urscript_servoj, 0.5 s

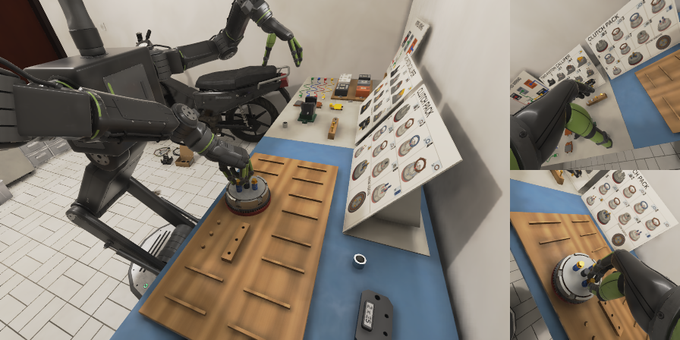R joints 117 41 -128 128 -128 48 -98, 434 -108 106, 1 0 -100, 92 39 1, 4, tips 14 37 124, 25 57 126, 6 57 125, -10 40 62, -21 40 56. L joints 91 58 -56 105 73 -97 40, 495 292 317, 0 0 -100, -100 0 0, 96, tips 15 12 123, 21 -106 124, 4 -106 125, -13 -107 122, -28 -104 102. Torso joints 374. Base. Camera 624 -566 505, -23 77 -60, 97 24 -7
servoj([2.0425, 0.7111, -2.2400, 2.2283, -2.2400, 0.8422, -1.7157]) # right
rq_move(243) # right
set_thumb([0.014, 0.037, 0.124]) # right
set_index([0.025, 0.057, 0.126]) # right
set_middle([0.006, 0.057, 0.125]) # right
set_ring([-0.010, 0.040, 0.062]) # right
set_little([-0.021, 0.040, 0.056]) # right
servoj([1.5952, 1.0189, -0.9749, 1.8378, 1.2822, -1.6962, 0.7054]) # left
rq_move(0) # left
set_thumb([0.015, 0.012, 0.123]) # left
set_index([0.021, -0.106, 0.124]) # left
set_middle([0.004, -0.106, 0.125]) # left
set_ring([-0.013, -0.107, 0.122]) # left
set_little([-0.028, -0.104, 0.102]) # left
set_torso([0.374])
set_base([0.000, 0.000, 0.0000])

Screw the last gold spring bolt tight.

servoj([1.9226, 0.3580, -2.0544, 2.0645, -1.8948, 1.5844, -0.7194]) # right
rq_move(255) # right
set_thumb([0.017, 0.053, 0.118]) # right
set_index([0.022, 0.046, 0.123]) # right
set_middle([0.005, 0.050, 0.121]) # right
set_ring([-0.010, 0.041, 0.058]) # right
set_little([-0.021, 0.041, 0.052]) # right
servoj([1.5937, 1.0194, -0.9754, 1.8386, 1.2814, -1.6948, 0.7058]) # left
set_base([0.000, 0.000, 0.0001])
